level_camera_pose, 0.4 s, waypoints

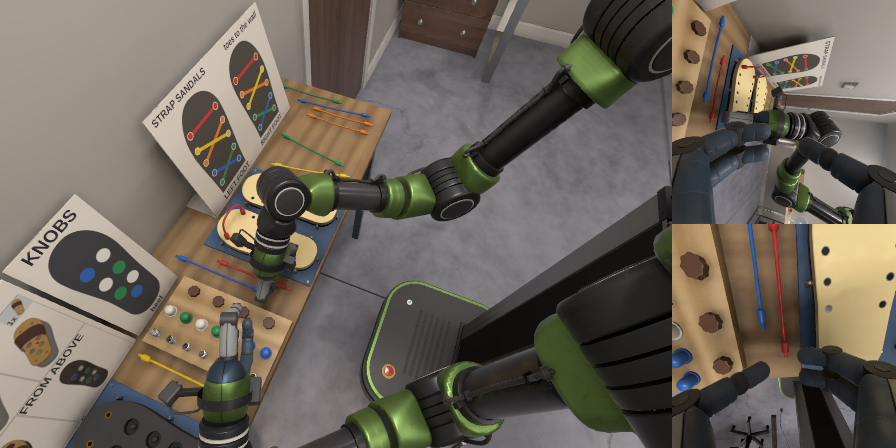R -101 707 265, -1 100 1, 36 0 93, 26, tips 0 -22 129, 12 21 130, -12 21 130. L -131 536 146, -6 27 96, 6 -96 27, 27, tips 0 22 129, 12 -21 131, -12 -21 131. Base. Camera 1586, 3 87 49, 100 -3 0
R475677316499600501536500593026t500500500i500500500m500500500 L467634286494527596506404527027t500500500i500500500m500500500 B500500500

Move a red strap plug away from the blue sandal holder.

R475678316500600500536500593025t500502502i500498501m500498501 L467634287494527596506404527027
